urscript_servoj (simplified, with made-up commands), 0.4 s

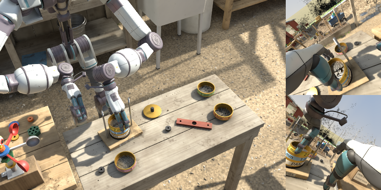R joints 72 54 -114 136 -29 -101 111, 506 -193 933, 59 -13 -79, 77 -18 61, 119, tips 22 -13 152, 33 125 155, 9 130 154. L joints 51 22 -61 110 12 -92 63, 619 -50 902, 1 1 -100, -100 0 -1, 106, tips 22 4 154, 34 -123 155, 8 -123 154. Torso joints 547. Base. Camera 1568 -449 2088, -61 36 -71, 55 83 -5
right: servoj([1.2603, 0.9393, -1.9897, 2.3703, -0.5012, -1.7573, 1.9425])
right: rq_move(0)
right: set_thumb([0.022, -0.013, 0.152])
right: set_index([0.033, 0.125, 0.155])
right: set_middle([0.009, 0.130, 0.154])
left: servoj([0.8862, 0.3800, -1.0620, 1.9222, 0.2013, -1.6048, 1.0965])
left: rq_move(27)
left: set_thumb([0.022, 0.004, 0.154])
left: set_index([0.034, -0.123, 0.155])
left: set_middle([0.008, -0.123, 0.154])
set_torso([0.547])
set_base([0.000, 0.000, 0.0000])

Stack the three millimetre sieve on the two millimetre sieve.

right: servoj([1.3427, 0.9684, -1.9547, 2.3163, -0.3426, -1.5504, 1.8943])
right: rq_move(4)
right: set_thumb([0.022, -0.012, 0.153])
right: set_index([0.033, 0.128, 0.154])
right: set_middle([0.009, 0.129, 0.154])
left: servoj([0.9459, 0.3730, -0.9944, 1.8936, 0.2495, -1.6649, 1.0898])
left: rq_move(1)
left: set_thumb([0.022, 0.012, 0.152])
left: set_index([0.034, -0.129, 0.153])
left: set_middle([0.009, -0.128, 0.154])
set_base([0.000, 0.000, -0.0001])
